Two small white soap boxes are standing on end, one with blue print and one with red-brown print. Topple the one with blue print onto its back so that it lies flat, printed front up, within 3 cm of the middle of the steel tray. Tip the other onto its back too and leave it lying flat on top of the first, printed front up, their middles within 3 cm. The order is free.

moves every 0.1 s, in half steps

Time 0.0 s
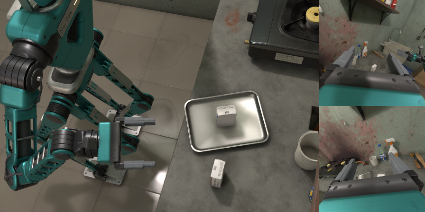C562 R475727343600507500499517401094e371778344 L500697435545507411411499455094e485757520

hold
R504504505
R508512512499500504478
R516526522497498510500
R525540535496496512500
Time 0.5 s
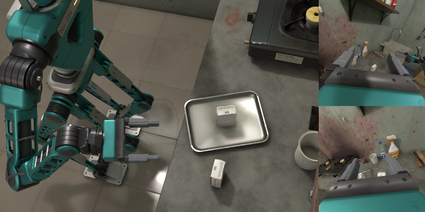C562 R477730346599510501499516401076e372778344 L500697435545507411411499455094e485757520

R534554547495496517500
R542564557494496519500
R544568563495494521500
R544570563495494523500
R543572561494496524500
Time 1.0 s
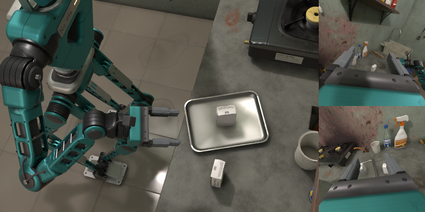C562 R490750363595531504501510401072e382780344 L500697435545507411411499455094e485757520

R544572563493496522500
R544570563495494521500
R544570563495494523500
R544570563494494524500
R544570563493494522500
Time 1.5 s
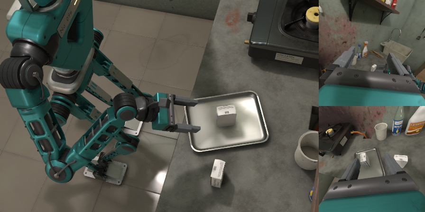C562 R503770381586551506504505400072e399784352 L500697435545507411411499455094e485757520

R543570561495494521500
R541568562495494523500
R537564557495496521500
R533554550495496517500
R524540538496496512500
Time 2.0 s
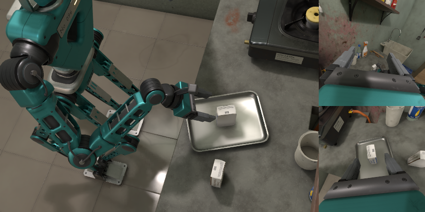C562 R512786395576565506508501400072e413786363 L500697435545507411411499455094e485757520

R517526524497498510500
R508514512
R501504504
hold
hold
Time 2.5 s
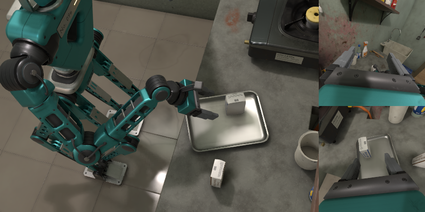C562 R515789398573568506509500400072e416786365 L500697435545507411411499455094e485757520

hold
R503500501
R508500506500498500500
R519500512500496500500
R532502525500494500500
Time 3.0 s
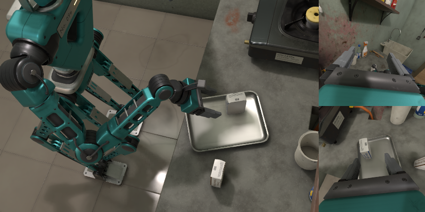C562 R518790400573568508511500401072e418785366 L500697435545507411411499455094e485757520

R541502532500494500500e537486514
R535500526500496500500e533482503
R523500517500496500500e522484496
R512500509e509490497
hold
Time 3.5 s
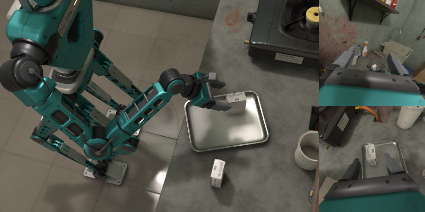C562 R525790406572568510514500401072e425781367 L500697435545507411411499455094e485757520

hold
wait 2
R503504501
R508512506500502500500
R518520508
R525526510500502500500
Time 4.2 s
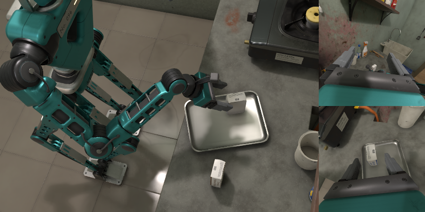C562 R526792406572568510513500401072e426782369 L500697435545507411411499455094e485757520

R529530509500502500500
R530532506500502500500e515492507
R529528504e517490505
R529524503500500500461e515492507
R520518503
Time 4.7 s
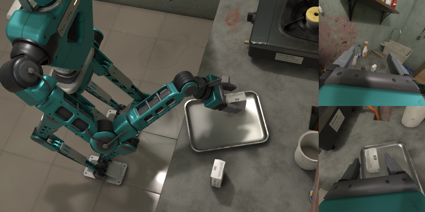C562 R535800408572568509512500401071e430780372 L500697435545507411411499455094e485757520

R511510502
R504504501
hold
hold
hold
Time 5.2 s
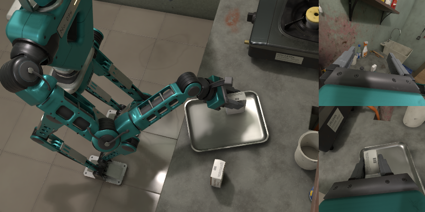C562 R536802409572568509512500401038e431779373 L500697435545507411411499455094e485757520

hold
hold
R499498498504500501500
R497494497511500500500
R493488492520500501500
R488488491527500503500
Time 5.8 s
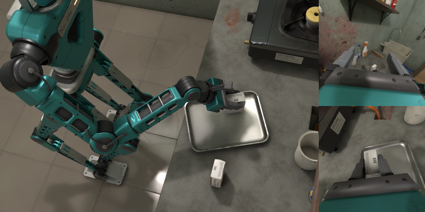C562 R535801408572568514512508401038e430780371 L500697435545507411411499455094e485757520

R482494492531500504500
R480500490531500504500
R480502490533500503500
R480502490533500503500
R481502490533500503500
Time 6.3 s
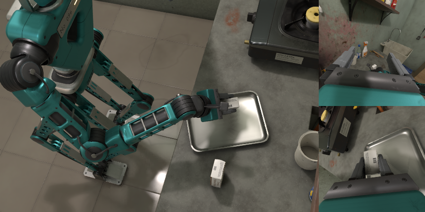C562 R530800405569562537511541410038e423783366 L500697435545507411411499455094e485757520

R483504489533500503500
R487508488531500504500
R493510487529500504500
R499510490520500503500
R502506493511500500540
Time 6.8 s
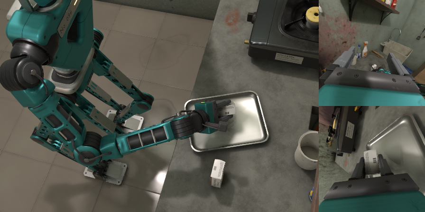C562 R527803402567553551509562422038e418785364 L500697435545507411411499455094e485757520

R501502496506500500540
R499500498503500501540
R499500498500500500540
R500500500500500500540
R500500500500500500534
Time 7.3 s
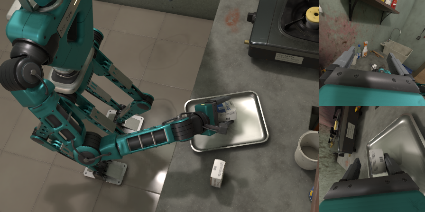C562 R527803401567552553509565424074e418785364 L500697435545507411411499455094e485757520

hold
hold
hold
hold
R501494496
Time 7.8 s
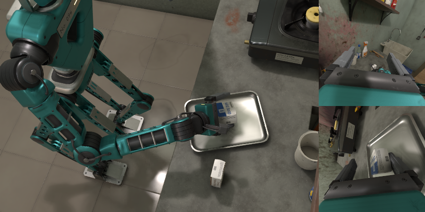C562 R527803401567552553509565424094e418785364 L500697435545507411411499455094e485757520

R500486489
R501472480498502501500
R503460473494502502500
R501450468489506504500
R498446460482508504500
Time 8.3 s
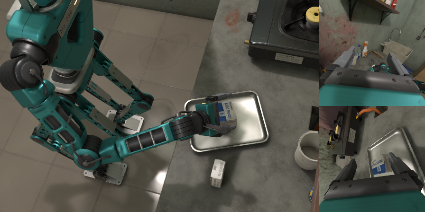C562 R528792394568556547505560420094e419781360 L500697435545507411411499455094e485757520

R491452452477512506500
R485464446473516508500
R476476439469516509500
R471488430469516509500
R469496424469516507500e482488473
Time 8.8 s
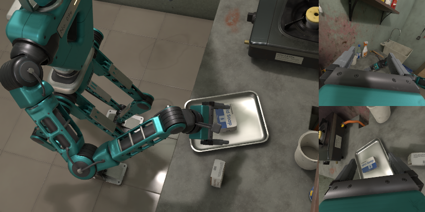C562 R522785377568570519489535407094e419775351 L500697435545507411411499455094e485757520

R468506422469516509500
R467516419469516509500
R466520417469516509500
R467522425473514508500
R471522436477512506500
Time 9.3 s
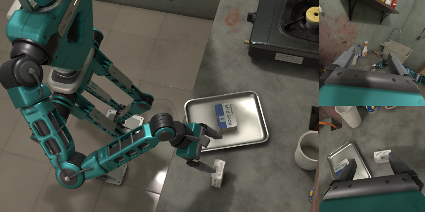C562 R513789357564576491475510404094e412772343 L500697435545507411411499455094e485757520

R479518454482508504500
R488510472491506503500
R493504487
R499502496498500501500
hold
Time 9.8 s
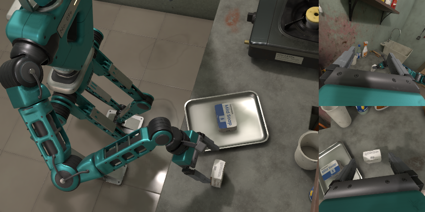C562 R510791350561577481470500405094e409772341 L500697435545507411411499455094e485757520

hold
R504506499
R508514497
R513524495
R519530493
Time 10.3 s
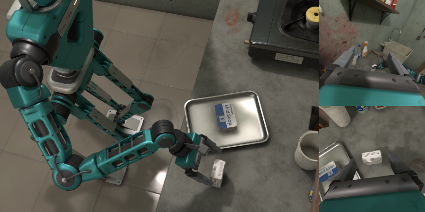C562 R512795349561577481470500405094e409772342 L500697435545507411411499455094e485757520

R523532492
R523528494500500500467
R518520496
R509512497
R504506499
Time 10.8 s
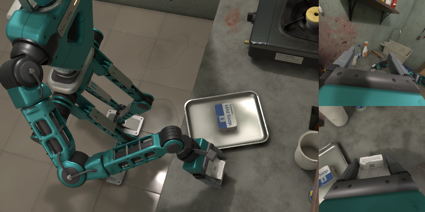C562 R517801347561577481470500405074e412773345 L500697435545507411411499455094e485757520

R502502499
hold
hold
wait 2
R498498501499498496507
R494498502499494490500
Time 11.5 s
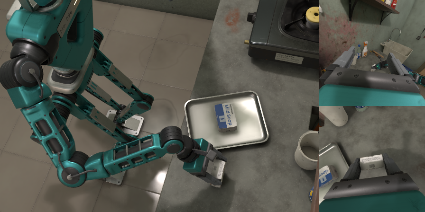C562 R517801347562576481471500404065e412773344 L500697435545507411411499455094e485757520

R491498503496490484500
R487498505494488479500
R482498504495486474500
R480498505494486472500
R480500503495486474500
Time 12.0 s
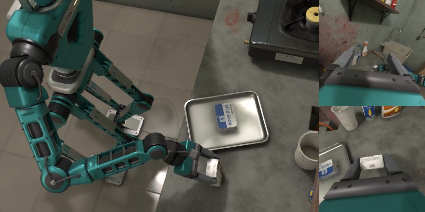C562 R513800349579560486483500402066e398776341 L500697435545507411411499455094e485757520

R476502504496486478500
R467506503498490488500
R461512503499494498500
R457520505500496506500
R455528505500498513515
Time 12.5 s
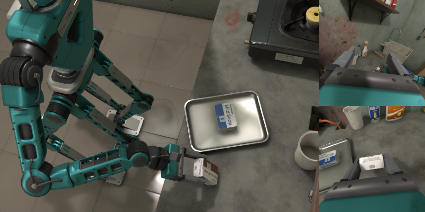C562 R503803350585553493491500400066e385774339 L500697435545507411411499455094e485757520

R465534502500500513500
R477538502500500513500
R492536501502500512500
R504532501501500510497
R506526500501500508500
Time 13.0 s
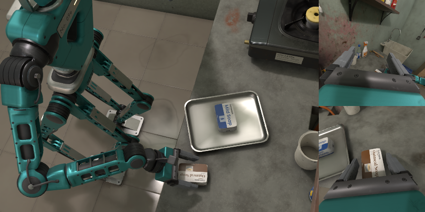C562 R498812350578562493491500400081e383774339 L500697435545507411411499455094e485757520

R504518501500500506500
R502508499499500504497
R502502499
R500500500500500500497
R500500500
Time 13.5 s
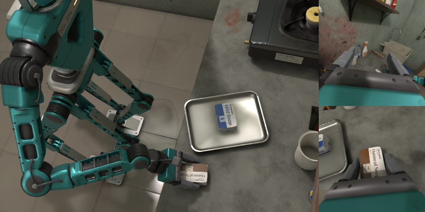C562 R499815351576564493491500400072e385775339 L500697435545507411411499455094e485757520

R500500500500500500497
hold
R500500500500500500497
hold
R500500500500500500497
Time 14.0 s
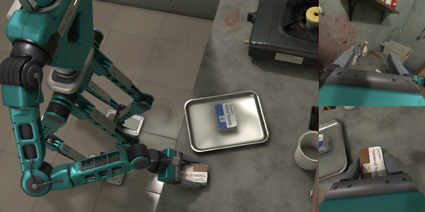C562 R499815350576565493491500400066e385775339 L500697435545507411411499455094e485757520

hold
R500500500500500500496
R500498500
R501490502500500500505
R504478505
R512464515500496500500
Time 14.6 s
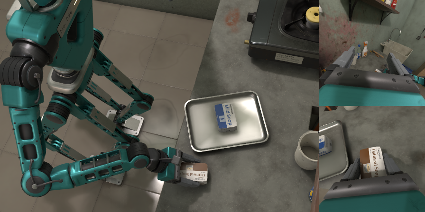C562 R499813351576565493491500400065e386774339 L500697435545507411411499455094e485757520

R519452529500494500500
R528448549500492500500
R539452567500490500500
R547462577500488500500e562510520
R549472582502486499500e567510527
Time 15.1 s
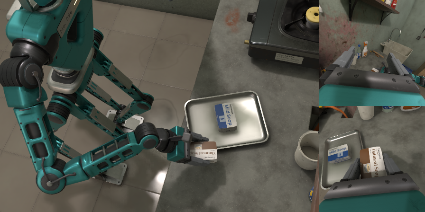C562 R508800366576565500500500400065e398775341 L500697435545507411411499455094e485757520

R553484587502486499500e568514535
R553494589500486500500
R553500587499486498500
R549502582499488498500
R543506574500490500500
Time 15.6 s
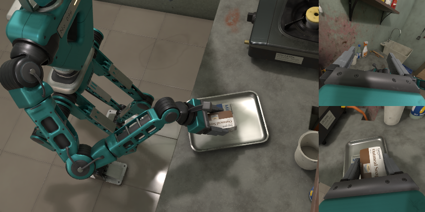C562 R522798388576564509512500401065e416779353 L500697435545507411411499455094e485757520

R534508560500492500500
R522506539
R512504521502498499500
R505502509
hold
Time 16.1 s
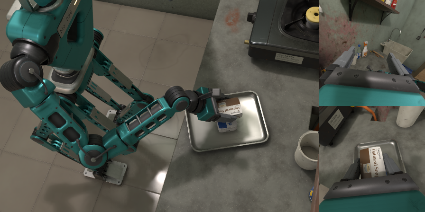C562 R529800400575564513517500401065e423779360 L500697435545507411411499455094e485757520

hold
R500504500
R500510500
R500516500
R498520501
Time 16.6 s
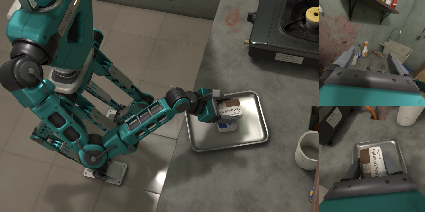C562 R529803400575564513517500401065e422780360 L500697435545507411411499455094e485757520

R498518501
R500512500500500500529
R500506500
R500502500
hold
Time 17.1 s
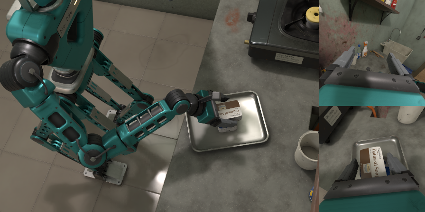C562 R529805400576564513517500401089e422781361 L500697435545507411411499455094e485757520

hold
hold
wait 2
R495494498
R487484498
R477472495
